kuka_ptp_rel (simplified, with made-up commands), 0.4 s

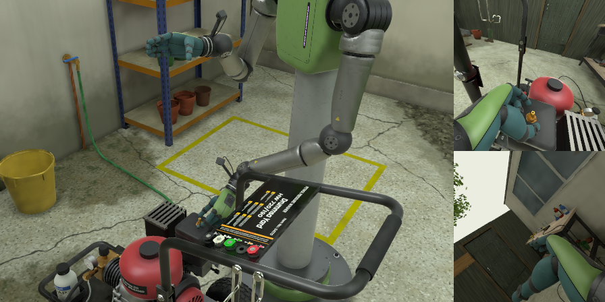R joints 10 16 -35 131 -33 -44 120, 511 -26 1132, 66 76 -1, 73 -63 25, 96, tips 15 -12 123, 21 106 124, 4 106 125, -13 107 122, -28 104 102. L joints 8 8 -57 59 -54 -56 168, 466 74 575, 62 -34 -71, -47 -88 1, 26, tips 15 -18 124, 15 -75 125, 6 -43 74, -10 -40 66, -22 -39 60. Camera 908 1115 1544, -39 -76 -53, -89 45 2

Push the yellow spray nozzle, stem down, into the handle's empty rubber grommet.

L: GRIP(16.2)
L: SET_thumb({thumb_x 0.1, thumb_y -2.7, thumb_z 0.0})
L: SET_index({index_x 0.1, index_y 5.6, index_z 0.1})
